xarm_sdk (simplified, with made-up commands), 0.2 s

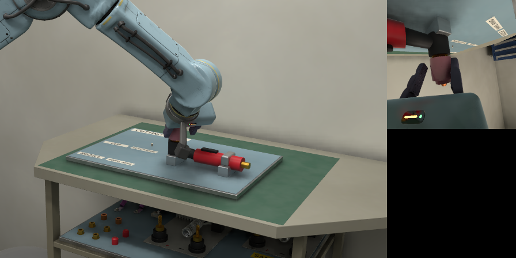R 453 -394 86, 46 54 -71, -77 64 -1, 50. Camera -591 -971 443, 86 43 -28, 45 -89 4
arm.set_servo_cartesian([453.3, -394.1, 86.2, -178.9, 45.1, -128.8])
arm.set_gripper_position(591)

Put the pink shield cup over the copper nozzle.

arm.set_servo_cartesian([451.9, -392.7, 86.2, -178.8, 45.1, -128.8])
